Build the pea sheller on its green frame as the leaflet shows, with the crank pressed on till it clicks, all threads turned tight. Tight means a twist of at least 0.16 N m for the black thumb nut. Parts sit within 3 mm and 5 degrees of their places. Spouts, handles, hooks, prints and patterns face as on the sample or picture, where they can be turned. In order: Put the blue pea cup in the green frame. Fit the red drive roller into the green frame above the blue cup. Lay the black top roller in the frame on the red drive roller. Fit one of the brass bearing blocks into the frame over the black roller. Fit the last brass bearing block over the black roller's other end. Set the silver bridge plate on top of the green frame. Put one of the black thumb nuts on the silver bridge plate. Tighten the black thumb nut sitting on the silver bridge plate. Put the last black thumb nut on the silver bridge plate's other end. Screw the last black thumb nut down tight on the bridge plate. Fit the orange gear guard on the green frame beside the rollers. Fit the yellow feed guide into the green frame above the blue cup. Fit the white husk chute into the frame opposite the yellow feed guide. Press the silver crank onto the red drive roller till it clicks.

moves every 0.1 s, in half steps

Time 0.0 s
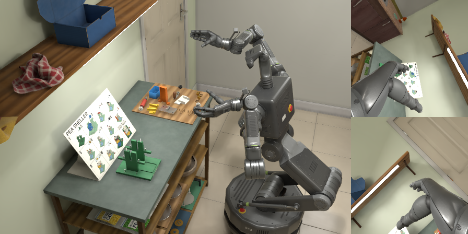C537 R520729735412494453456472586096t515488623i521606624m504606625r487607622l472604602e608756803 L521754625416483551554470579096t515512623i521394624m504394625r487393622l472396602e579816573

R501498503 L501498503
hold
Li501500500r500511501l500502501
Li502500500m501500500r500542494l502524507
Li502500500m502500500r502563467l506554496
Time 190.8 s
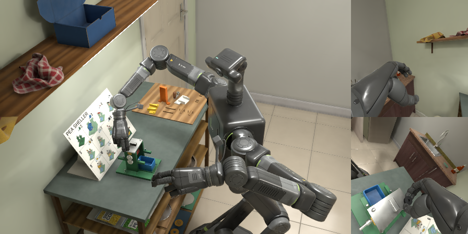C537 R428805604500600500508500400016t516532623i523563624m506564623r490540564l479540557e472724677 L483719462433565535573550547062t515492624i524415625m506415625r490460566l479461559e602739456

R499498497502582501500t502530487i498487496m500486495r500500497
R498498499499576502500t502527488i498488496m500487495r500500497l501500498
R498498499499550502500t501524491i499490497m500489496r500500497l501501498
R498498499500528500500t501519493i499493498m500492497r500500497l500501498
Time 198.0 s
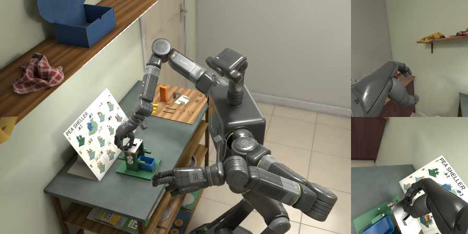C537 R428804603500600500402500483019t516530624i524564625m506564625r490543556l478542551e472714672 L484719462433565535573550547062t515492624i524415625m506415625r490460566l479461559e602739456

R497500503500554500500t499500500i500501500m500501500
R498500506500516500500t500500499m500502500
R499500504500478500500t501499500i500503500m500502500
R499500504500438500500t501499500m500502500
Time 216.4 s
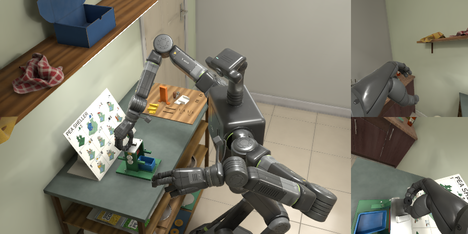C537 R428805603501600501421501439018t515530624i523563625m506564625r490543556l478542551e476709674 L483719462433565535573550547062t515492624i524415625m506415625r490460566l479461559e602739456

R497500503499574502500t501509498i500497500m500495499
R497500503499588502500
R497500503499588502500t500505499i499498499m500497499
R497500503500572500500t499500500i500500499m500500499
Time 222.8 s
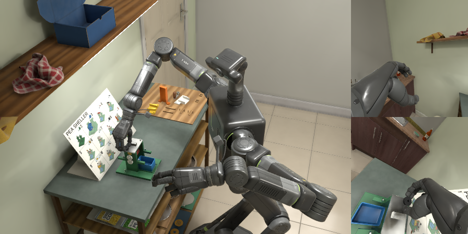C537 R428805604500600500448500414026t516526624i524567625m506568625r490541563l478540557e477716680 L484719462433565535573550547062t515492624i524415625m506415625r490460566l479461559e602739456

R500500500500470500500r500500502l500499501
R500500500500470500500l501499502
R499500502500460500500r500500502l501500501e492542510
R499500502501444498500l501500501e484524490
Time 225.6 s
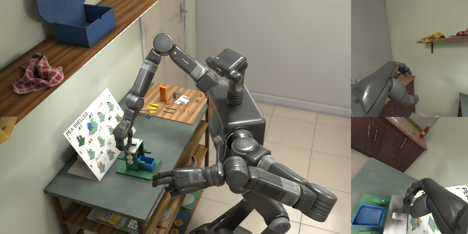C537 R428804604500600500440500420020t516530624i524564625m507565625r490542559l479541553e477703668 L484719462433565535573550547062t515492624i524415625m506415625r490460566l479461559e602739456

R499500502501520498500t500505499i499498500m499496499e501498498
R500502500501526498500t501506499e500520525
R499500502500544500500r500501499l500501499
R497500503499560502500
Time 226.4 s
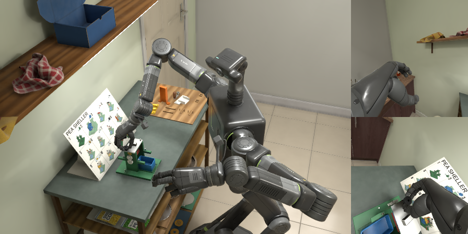C537 R428805603500600500402500478019t517530624i523564625m506565625r490542559l479541553e473714673 L484719462433565535573550547062t515492624i524415625m506415625r490460566l479461559e602739456

R497498503500566500500t500501500i500500501m500501500r500500499l499500500
R499500504500526500500t501500500i500502500r500500499
R499500504500488500500t501499500i500503500m500502500
R499500504500448500500t501498500i500503500m500503500
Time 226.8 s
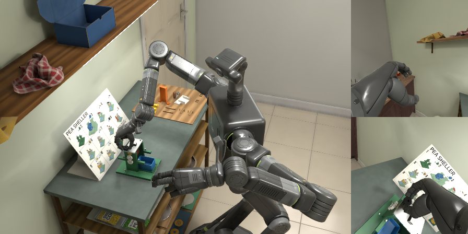C537 R428805603500600500400500504022t516529625i523565625m506566625r490542559l478541553e470714668 L484719462433565535573550547062t515492624i524415625m506415625r490460566l479461559e602739456

R499500504500420500500t500498500i500503500
R499500504500412500500m500501500
R499500502500420500500
R500500500501430498500t499499500r500499503l501500502
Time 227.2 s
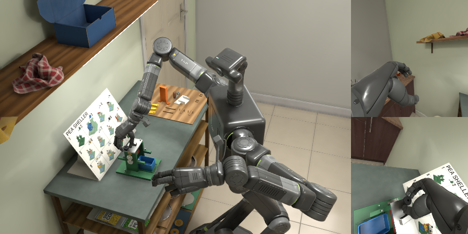C537 R428805604500600501413500450027t516527625i524568625m506568625r490542559l477541553e476713676 L484719462433565535573550547062t515492624i524415625m506415625r490460566l479461559e602739456

R500500500499436497500r500498503e508448463
R500498500498448499500r500498504l501498503e504450457
R494496500499462502500r500499503l501498503e501488490
R496498501499470502500l501499503
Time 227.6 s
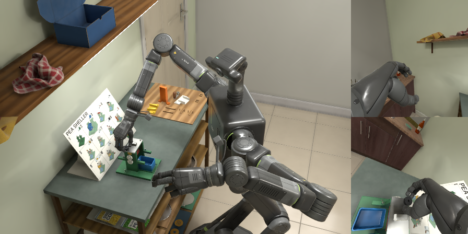C537 R428805603500600500434501425027t516526625i524568625m506568625r490540562l478540556e477705670 L484719462433565535573550547062t515492624i524415625m506415625r490460566l479461559e602739456

R499502504500472500500t499500500r500500502
R500500506498470499500r500500502l500500502
R499500504500470500500
R499500502500470500500
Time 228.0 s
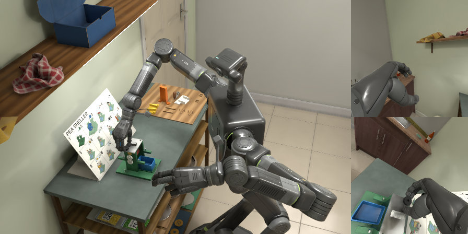C537 R428805604500600500452500412027t515526625i524568625m506568625r490540565l479539559e477719681 L484719462433565535573550547062t515492624i524415625m506415625r490460566l479461559e602739456

R501498498500470500500i500499500
R500498500500462500500e494544513
R499500502500446500500e485526493
R499502504500432500500t500502500m500499500e476504471
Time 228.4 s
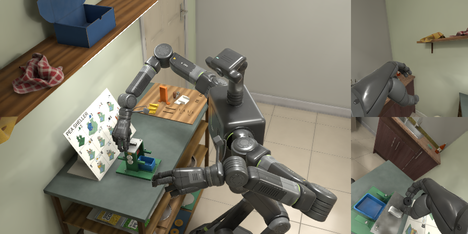C537 R428805604500600501477501403027t515526625i523567625m506568625r490540566l479539560e475726683 L484719462433565535573550547062t515492624i524415625m506415625r490460566l479461559e602739456

R497500501498434499500e474490459
R498498499498446499500t501514497i499494499m500494498r500501499l500500499e479488463
R500498500500476500500t500503500i500497500m500497500r500501500l501500500
R500498500500510500500t501508498i500497499m500496499
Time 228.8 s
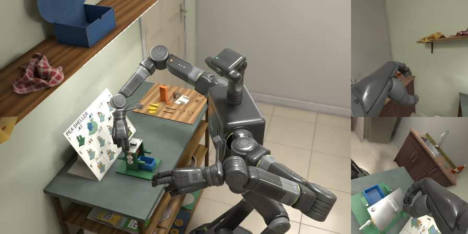C537 R428805604500600500511500401020t515530624i523565625m506565625r490540565l479539559e471725677 L483719462433565535573550547062t515492624i524415625m506415625r490460566l479461559e602739456

R500498500500550500500t501518494i499494498m500493497r500500497l500500498
R500500500500582500500t501520493i499493498l500500497e526426492
R500498500499576502500t501518494m499493497
R500498500499550502500t502517495r500500497l501501497
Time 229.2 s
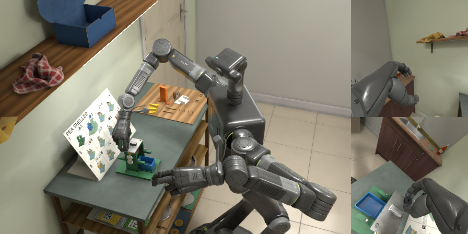C537 R428805604500600500470500405018t515532624i523564625m506565624r490540562l479539557e475714676 L484719462433565535573550547062t515492624i524415625m506415625r490460566l479461559e602739456

R498498499500528500500t502516495
R496498499500520500500t503515496r500500497l501501498
R498498499500518500500t503514496i500495499m500493498r499500497l500500498
R497498501502518501500t502513496i500496499m500495498l500500498
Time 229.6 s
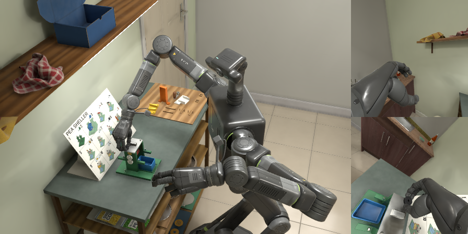C537 R428805604500600500454500411018t515531624i523563625m506564624r490540559l479540554e476707671 L484719462433565535573550547062t515492624i524415625m506415625r490460566l479461559e602739456

R497498501502518501500t501512497i500497499m500495499r500501498l500500498
R497498501502518501500t501510497i499498499m500496498l500501498e502482482
R497498501500518500500t501508498m500496499r500501499e503492497
R497500501500518500500i499499500m500497499r499501499l500501499e502498501
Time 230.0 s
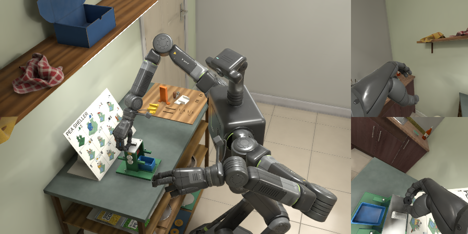C537 R428805604500600501445501417018t515531624i523564625m506564625r490541557l479541552e476704668 L484719462433565535573550547062t515492624i524415625m506415625r490460566l479461559e602739456

R497498501498520499500i500498500l500501499e503496499
R499500502500520500500m500496499r500501499e503496499
R499500502500520500500r500502499
R500500500501532498500t501507498
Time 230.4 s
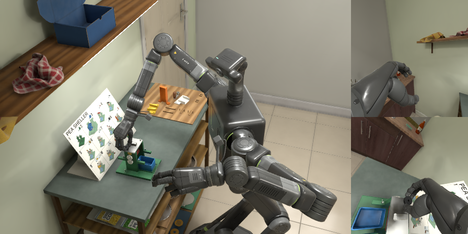C537 R428805603500600501434500425019t515531624i524564625m506565625r490542556l478542551e477703668 L484719462433565535573550547062t515492624i524415625m506415625r490460566l479461559e602739456

R497500501500552500500t502506499i499499500m500497499l500500501
R497500503499566502500t502505499r500499501
R497498503499574502500t503504499m500498499r500499502l501499502
R497500503500586500500i500500499r500499502
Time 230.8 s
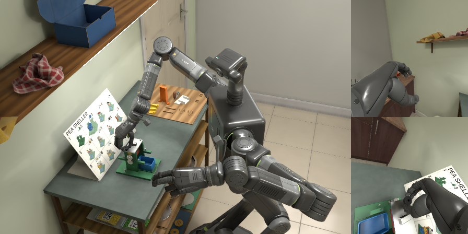C537 R428805603500600500410500456020t515530624i523565625m506565625r490542557l478541552e475713675 L484719462433565535573550547062t515492624i524415625m506415625r490460566l479461559e602739456

R496500501500592500500t501502499i500499499m500499499l500500501
R497498501499576502500t499501500i500499500m500499500r500500499l499501499
R497498503499546502500t499500500i500500501m500501500
R499500504500508500500t500499500i500502500m500502500
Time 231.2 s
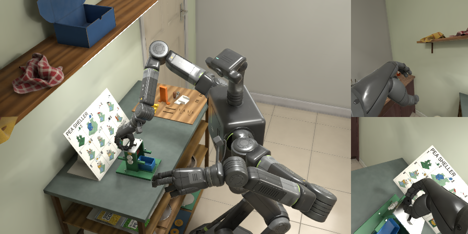C537 R428805603499600500400499504021t514529624i523564625m506566625r490542557l477542552e470714667 L484719461433565535573550547062t515492624i524415625m506415625r490460566l479461559e602739456

R499500504501470498500t501499500i500503500m500502500
R499500504501432498500t501498500i500503500m500502500
R499500504500412500500
R499500502500414500500
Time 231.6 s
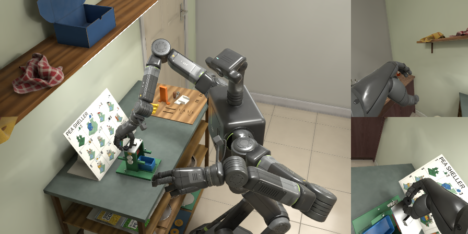C537 R428805604500600501405500469026t515527625i523567625m506568625r490542557l477542551e474714674 L484719462433565535573550547062t515492624i524415625m506415625r490460566l479461559e601739456

R500500500498426499500t500499500r500500501l501500501
R503500499499434497500r500500503l501498504
R502500501501442498500r500499504l501499503e506446458
R496496501499456502500r500497504l501497504
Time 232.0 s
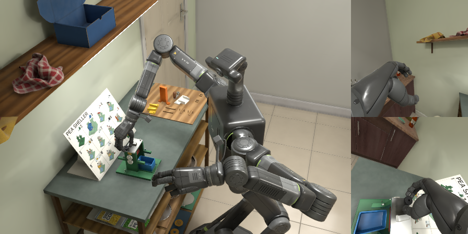C537 R429805603501600501426501433027t515526624i523567625m506568625r490542559l478540554e477706671 L484719462433565535573550547062t515492624i524415625m506415625r490460566l479461559e602739456

R494498500499466502500r500498504l501498503
R497500503499470502500
R501502504498470499500r500500502l500500502
R500500506498470499500r500500502
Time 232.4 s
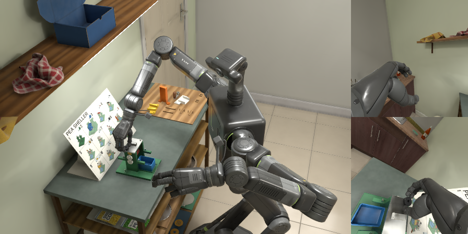C537 R428805603499600500446500416027t515526625i523567625m506568625r490540564l479538558e477714678 L484719462433565535573550547062t515492624i524415625m506415625r490460566l479461559e602739456

R499500502501470498500
R500498500500470500500r500500502l500501501
R500498500500468500500
R499500502500454500500e492536506
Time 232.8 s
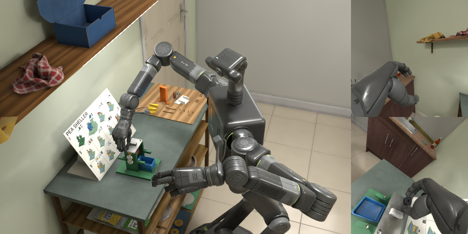C537 R428805603500600500461500408027t515526624i523567625m506568625r490540566l478539559e476724684 L484719462433565535573550547062t515492624i524415625m506415625r490460566l479461559e602739456

R499500504500438500500l501500501e481512481
R497500501500430500500t500504500i500497500m500496500e474496464
R498498499500438500500t501507498m500497499e475488460
R499500497498460499500t502520494i499491498m500491497r500501498l500500498e480490466
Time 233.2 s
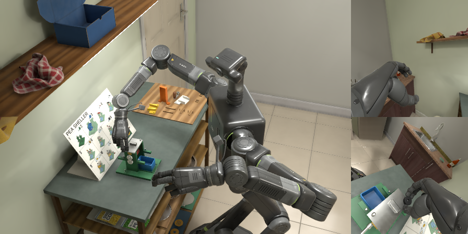C537 R428805604500600501505501400022t515529624i523565625m506566625r490540566l479539560e472725679 L483719462433565535573550547062t515492624i524415625m506415625r490460566l479461559e602739456

R500500500498494499500t503528489i498487496m499488495r500500497
R499498502500530500500t502524491i499490496m499490496r500500497l501500497
R500498500501566503500i499490497r500500497
R500498500501582503500t502522492i499491497r500500497l501501497
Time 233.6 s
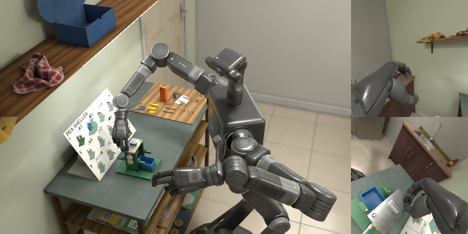C537 R428805604501600500499501400017t515532623i523563625m505564624r490540563l479539557e473720678 L483719462433565535573550547062t515492624i524415625m506415625r490460566l479461559e602739456

R498498499499564502500t502520494i499492498m500491497r500500497
R498498499498538499500t503517495i499494498m500492497r500500497l500500498
R496498501500522500500t505510498i499498500m501496499r500500497l500500498
R496498501500520500500t505509498i499499500l500500498
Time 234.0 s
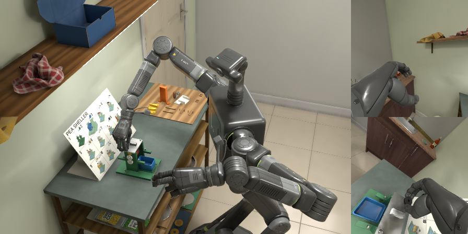C537 R428805603500600500459500409017t512531624i524562625m506565625r491540559l479540554e476710674 L484719462433565535573550547062t515492624i524415625m506415625r490460566l479461559e602739456

R497498501500518500500t505508498m500497499r500501498l500501498
R497500501500518500500t504506498i499499499m500497499
R497500501500518500500t504504499i499500499m500498499r499501499l500501499
R497500503502520501500t505505499m500497499r499502500l500501500e503478480
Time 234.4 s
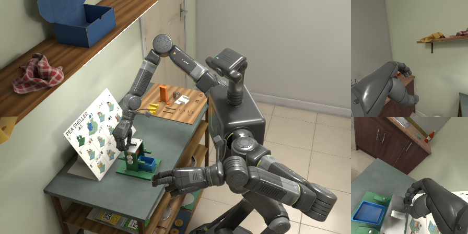C537 R428805603500600500448500414019t513530624i524563625m507566625r490541557l479541552e476705669 L484719462433565535573550547062t515492624i524415625m506415625r490460566l479461559e602739456

R497500503500520500500t505508498i499498499m499496498e503488491
R497500501500518500500t505514496i499495499m499493497r500502500e503496499
R497500501500520500500t506522493i498491498m499489496e503496499
R497498501500522500500t508534485i498485495m499483493e503496499
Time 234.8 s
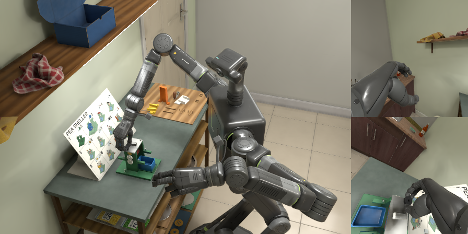C537 R428805603500600501440501420018t514531624i524563625m506565624r490543557l478542552e477704668 L484719462433565535573550547062t515492624i524415625m506415625r490460566l479461559e602739456

R497498501500524500500t508537482i497482493m499482492r500500499
R496498501500526500500t509537481i497481492m500480491l500500499
R496498501500528500500
R495498503498528499500t510537481i497482493
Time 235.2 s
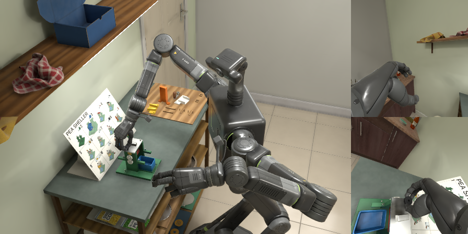C537 R429805603500600501426501432015t512533623i525561624m507564624r490543557l478542551e477707672 L484719462433565535573550547062t515492624i524415625m506415625r490460566l479461559e601739456

R495498503500538500500t511537481
R495498503500552500500
R495498503499564502500t512534483i495484494m498481492r500501499
R495498503499568502500t512533484i495485494m498482492
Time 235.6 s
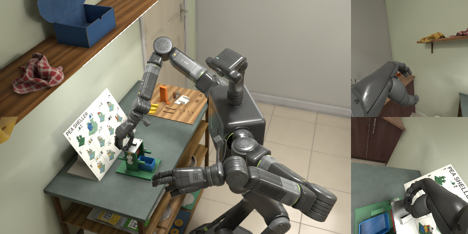C537 R429805603500600501412501453015t512533623i526561624m507565625r490543556l478542551e475713675 L484719462433565535573550547062t515492624i524415625m506415625r490460566l479461559e602739456

R495498503500566500500t512532485i496486494m498483492
R497498503500562500500t513530486m499483492
R497498503500554500500t515530487i497487495
R499498504500544500500
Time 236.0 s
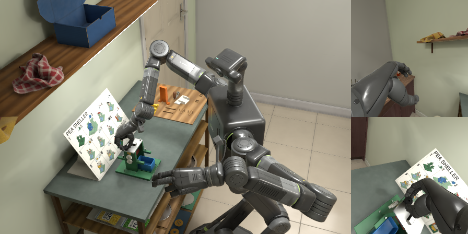C537 R428805603500600500400500497015t509533623i525561624m506565625r490543556l478542551e471714668 L483719462433565535573550547062t515492624i524415625m506415625r490460566l479461559e602739456

R499498504500528500500t517530486
hold
hold
Rt519530486i496487495
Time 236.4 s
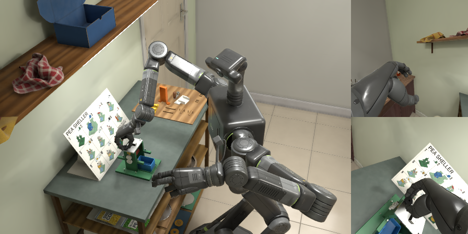C537 R428805603499600500400499508015t509533623i525561624m506566625r490543556l478542551e470713666 L483719462433565535573550547062t515492624i524415625m506415625r490460566l479461559e601739456

hold
Rt512518494i498492497m499490496
Rt501502500i500499500m500499500
Rt500499500i500501500m500501500
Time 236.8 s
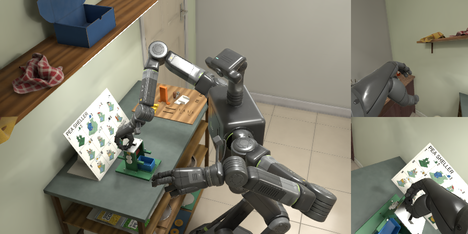C537 R428805603499600500400499508016t509533623i525561625m506566625r490543556l478542551e470713666 L483719462433565535573550547062t515492624i524415625m506415625r490460566l479461559e601739456

Rt501499500i500502500m500501500
Rt502498500i500502500m500501500
Rt502498500i500503500m500502500
Rt501496500i500504500m500503500
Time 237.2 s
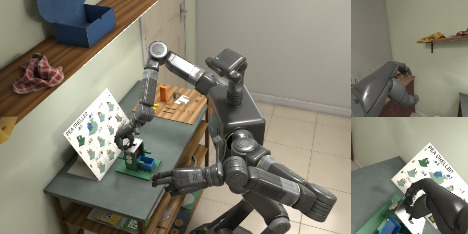C537 R428805603500600500400499509021t509530623i525564625m506569626r490543556l478542551e470713666 L484719462433565535573550547062t515492624i524415625m506415625r490460566l479461559e602739456

Rt500497500
R499500502500494500500m500500499
R499500502500480500500t502498500m500498499r500498503l500499503
R499500502501460498500t504498501i499500501m500497500r500499503
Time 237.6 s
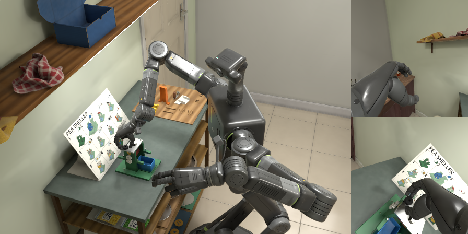C537 R428805603499600501400499504026t509527623i525567625m506570625r490543556l478541552e470713667 L484719462433565535573550547062t515492624i524415625m506415625r490460566l479461559e602739456

R499500504499434497500t505498501r500498506l501497504
R499500502498416499500i499500500l501498503
R501500503498408499500m500498500r500499504
R502498501500414500500m500499500l500500502
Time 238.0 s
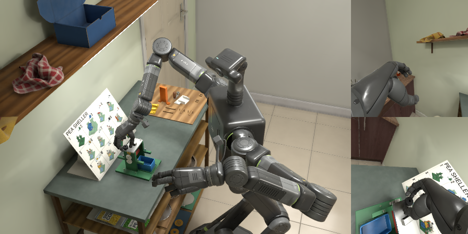C537 R428805603500600500408500462027t514525624i524567625m506568625r490541562l479539556e475713675 L484719462433565535573550547062t515492624i524415625m506415625r490460566l479461559e602739456

R498498499500436500500r500500502
R499498497500456500500e503458465
R498498499500470500500l500501501e500468468
R497498501500474500500
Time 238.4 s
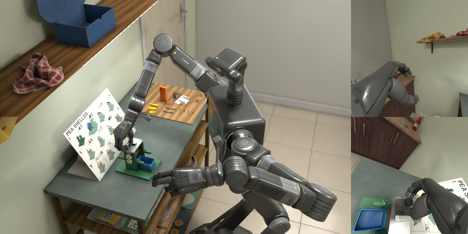C537 R428805603500600501432501427027t514525624i524567625m506568625r490541564l478539557e477705670 L484719462433565535573550547062t515492624i524415625m506415625r490460566l479461559e602739456

R497500503497474501500i500501500r500499501l501500502
R499500502498474499500
R501502504500474500500t501500500i500498500m500497500r500500502
R499500504500470500500t501505499i500499500m500498499r500500501
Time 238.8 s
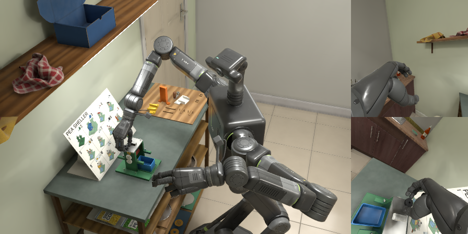C537 R428805603500600500445500416027t514525624i524567625m506567625r490540565l479539559e477713678 L484719462433565535573550547062t515492624i524415625m506415625r490460566l479461559e602739456

R499500502500468500500t502518495i499493498m500492497r500500498l500501498
R499498502500486500500t500502500i500499500m500498500r499500500l500501500
R498498499500508500500t500506499i499498500m500497500
R499498497500524500500t502520493i499492498m499490496r500501498l500500499
